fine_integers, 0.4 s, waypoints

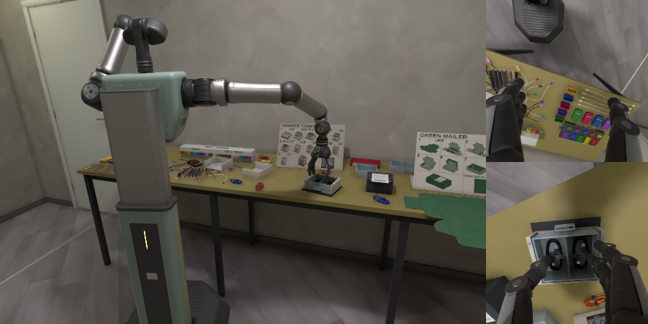R 304 -758 98, 0 -1 -100, 53 85 -1, 60, tips 0 -37 151, 23 51 152, 0 40 152, -23 51 151. L 403 328 337, 0 1 -100, 0 100 1, 126, tips 0 76 145, 23 -74 147, 0 -74 147, -23 -74 147. Base. Camera -1153 -531 659, 94 11 -32, 11 -99 -4
30362,-75842,9787,8675,30136,-209,5958,0,-3728,15060,2303,5074,15162,0,4000,15242,-2303,5063,15144,40259,32821,33681,-63,31378,104,12610,0,7571,14488,2303,-7408,14653,0,-7408,14653,-2303,-7408,14653,0,0,0

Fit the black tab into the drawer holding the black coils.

30357,-75829,9798,8673,30128,-210,12610,0,-7527,14534,2303,10002,13140,0,7361,14653,-2303,9855,13283,40246,32843,33674,-64,31381,75,12610,0,7571,14487,2303,-7408,14653,0,-7408,14653,-2303,-7408,14653,-3,2,4
